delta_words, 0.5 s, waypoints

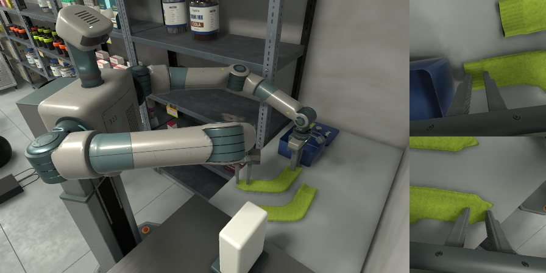R 126 794 761, 0 100 0, -99 0 15, 32. L 375 794 844, 0 100 0, -67 0 -74, 24. Base. Camera 819, -3 59 81, 100 5 0

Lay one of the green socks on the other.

R down 12 near 2 L down 12 near 3 B500500500
